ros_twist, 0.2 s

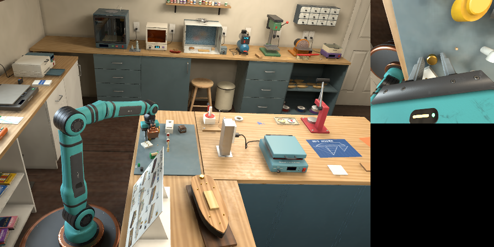R 433 429 25, 0 0 -100, 96 28 0, 41. Base. Camera 537 -1240 1127, 6 86 -51, 100 -4 6

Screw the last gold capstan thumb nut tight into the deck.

twist: {linear: {x: 0.000, y: -0.001, z: -0.002}, angular: {x: 0.00, y: 0.00, z: 0.00}}
gripper: {position: 0.016}
cmd_vel: {linear: {x: 0.000, y: 0.000}, angular: {z: 0.00}}
